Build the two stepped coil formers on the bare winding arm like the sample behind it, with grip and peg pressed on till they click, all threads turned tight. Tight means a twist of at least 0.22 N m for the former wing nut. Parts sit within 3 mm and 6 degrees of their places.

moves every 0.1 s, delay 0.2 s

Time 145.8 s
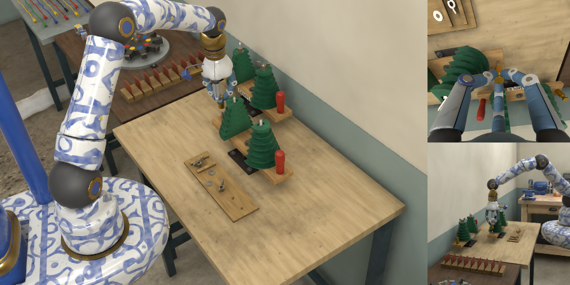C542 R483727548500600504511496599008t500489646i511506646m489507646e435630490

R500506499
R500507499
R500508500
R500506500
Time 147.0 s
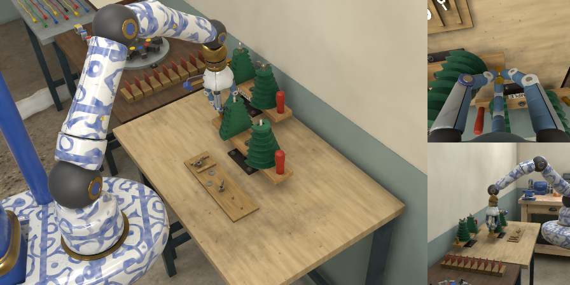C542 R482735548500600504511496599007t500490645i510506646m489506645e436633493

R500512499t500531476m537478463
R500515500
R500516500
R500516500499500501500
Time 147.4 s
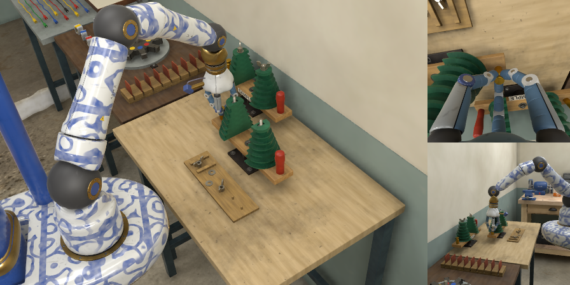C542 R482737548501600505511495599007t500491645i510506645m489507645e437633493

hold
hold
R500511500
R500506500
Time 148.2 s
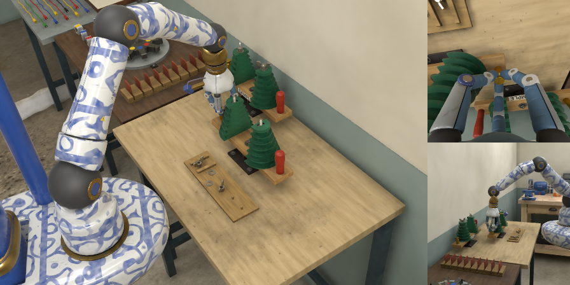C542 R483737548500600505511495599007t500491645i510506645m489507645e437633493

hold
Rt500517490i478487484m522487484
Rt500501500i499500500m501500500
Rt500499500i501500500m499500500
Rt500499500i501501500m499501500
Rt500499499i501500499m499500499
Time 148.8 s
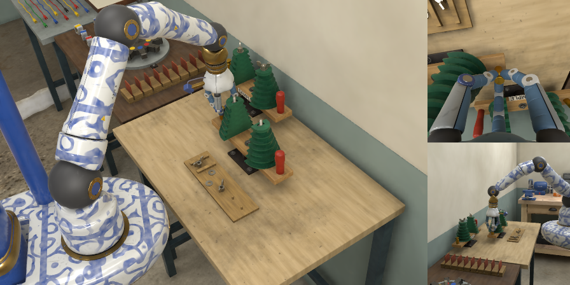C542 R483737548500600504511496599008t500490645i510506646m489507646e437633493

Rt500498499i501501499m499501499
Rt500492499i507504499m494503499
Rt500489501i508504500m493504500
Rt500491501
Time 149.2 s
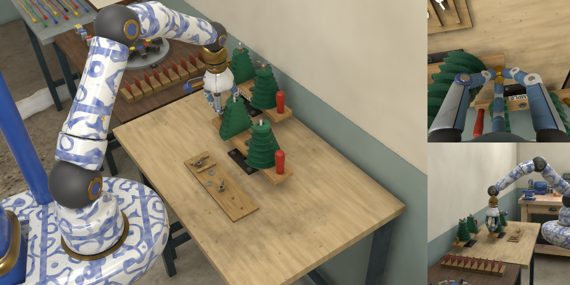C542 R483736548500600504511496599018t500485645i514509646m485509646e437633493

Rt500496501i503501501m498501501
Rt500500501
hold
hold
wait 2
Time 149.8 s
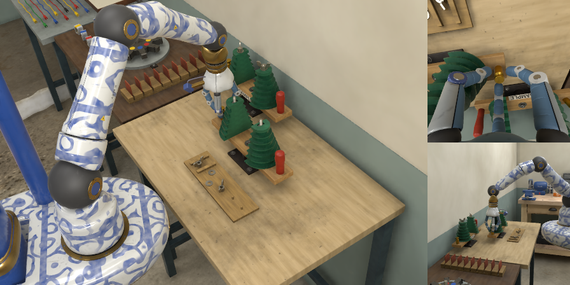C542 R483736548500600504511496599031t500477647i520511647m480512647e437633493

R500489500
R499477499500499500500
R498461493498495500500
R498452486495489500500t500503500i497499500m502499500
R496453475491479500500t500505498i495497498m505497498
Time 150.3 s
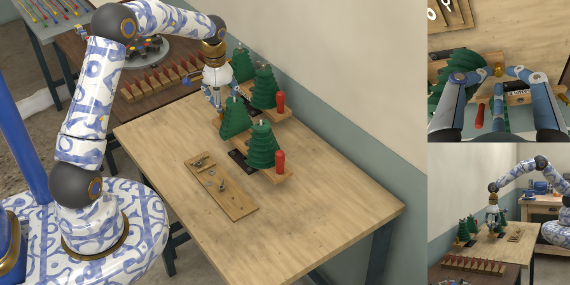C542 R482727547500600504507497600030t500477647i520511647m480512647e435629489

R493461465487470501500t500516493i481489490m519489490e490485483
R492475460485466503500t500501500i499499500m501499500
R492492460485465504500t500509496i489494494m511494494
R493516461485467506500t500493504i508505505m492504505
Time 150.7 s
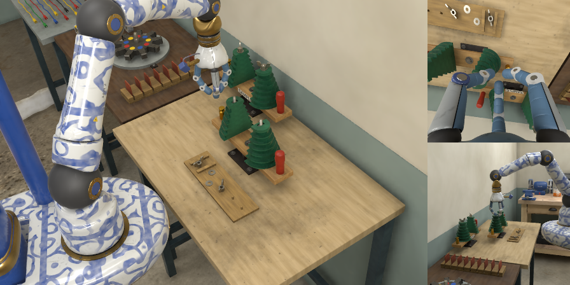C542 R479711536500600490475509596008t500487643i510505642m490506642e432624483

R493537463486469507500
R494551471489476507500
R496557477491482506500
R496557481493485505500
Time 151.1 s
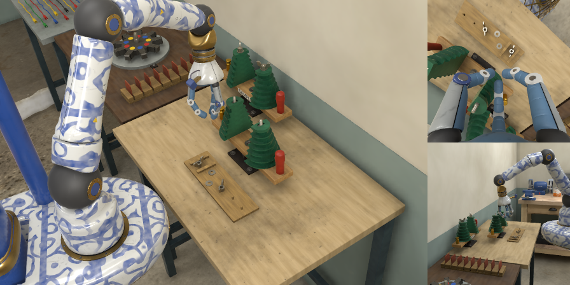C542 R476720519499596471432521571018t500482646i515508646m486508646e431622481

R497553483494486505500e509520522
R497540487496489504500
R498525492497494502500
R499512495499497501500
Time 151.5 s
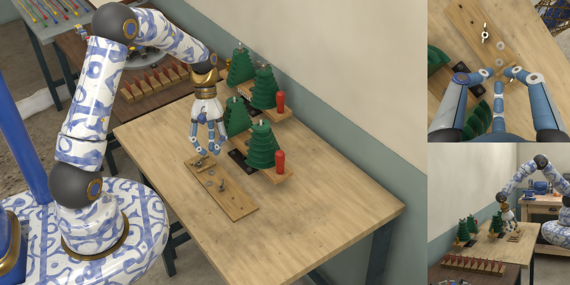C542 R474744511499592461417521552022t500481647i517510647m484509647e437630489

hold
hold
R500500500
R500500500
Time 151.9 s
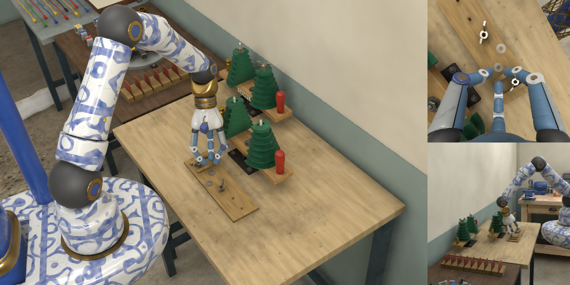C542 R474749509499591459414520548022t500481647i517510647m484509647e438633492

hold
hold
R501501492
R501502484
R501503481
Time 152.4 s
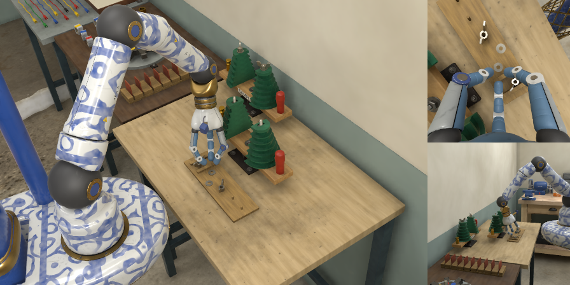C542 R474749509499591459414520548022t500481647i517510647m484509647e438633492

R501505482
R501506489
R500506496
R500507499
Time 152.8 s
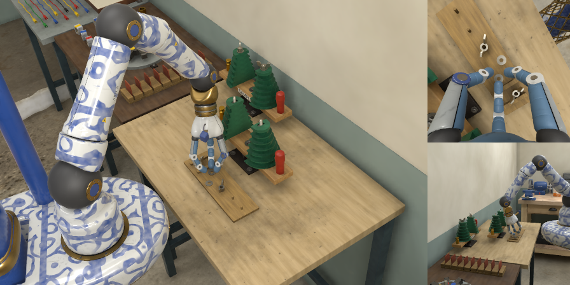C542 R474751501499591460414520548022t500481647i517510647m484509647e439631489

R500506500
R500503500
hold
R503502499499500500500m498502501
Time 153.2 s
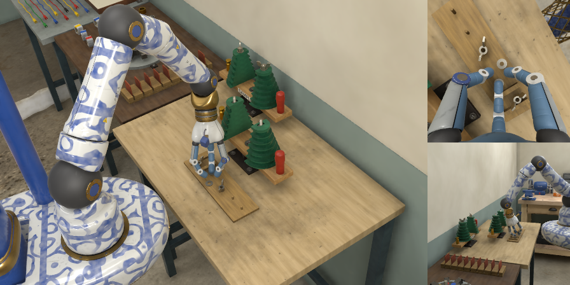C542 R474753501499591460414520548021t500481647i517510647m485508646e440632490

R506502498
R508501497m497501501
R508501498m496501502
R508501499m495502502
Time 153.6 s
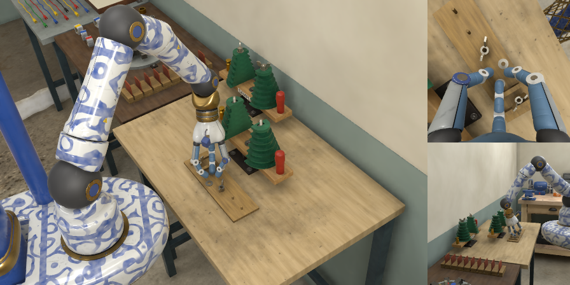C542 R475753501499591460414520548021t500481647i517510647m486509646e440632490

R507500499
R504500499m494502502
Rm494502502
R500496500m494502503
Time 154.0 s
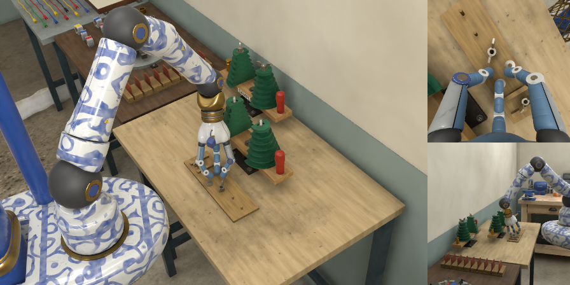C542 R478753500499591459414520548021t500481647i517510647m486509646e442633490

R500492501m493502503
R500491508m497501501
R499492515m502499499
R498494518
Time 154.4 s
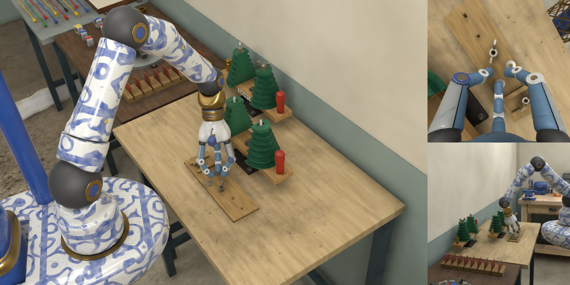C542 R478751500499591459414520548025t500481647i517510647m481511648e442632489

R498496518m503499499
R499498511
hold
R500500500
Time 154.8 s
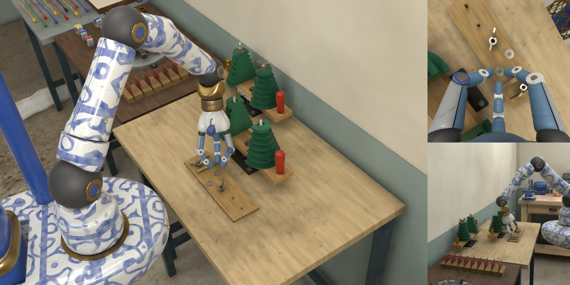C542 R478749507499591459414521548023t500481647i517510647m482510647e441633491

hold
hold
R500492499506500500500
R501483498513500500500
R501474497520500500500
